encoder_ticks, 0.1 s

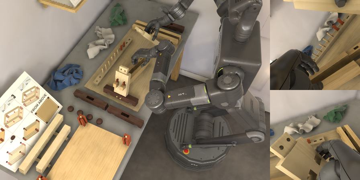R joints 116 62 -121 133 48 -60 147, 459 -191 195, 32 60 -73, 70 -67 -24, 74, tips 15 2 125, 21 91 126, 4 91 125, -12 91 121, -27 90 109. L joints 68 15 -78 111 18 -98 56, 478 -12 137, 28 24 -93, -92 33 -19, 25, tips 15 -27 124, 21 -67 126, 4 -67 125, -13 -67 122, -27 -69 109. Torso joints 291. Base. Camera 245 868 1223, 16 -53 -83, -97 -25 -3
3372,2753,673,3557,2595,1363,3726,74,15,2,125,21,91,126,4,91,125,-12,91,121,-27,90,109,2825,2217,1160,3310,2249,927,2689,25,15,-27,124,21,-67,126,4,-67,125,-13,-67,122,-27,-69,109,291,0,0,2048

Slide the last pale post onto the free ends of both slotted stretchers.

3312,2849,679,3566,2440,1539,3681,60,15,30,123,21,77,126,4,83,124,-13,87,121,-27,90,109,2824,2200,1154,3290,2237,918,2697,25,15,-27,124,21,-67,126,4,-66,125,-13,-67,122,-27,-69,109,287,0,0,2048
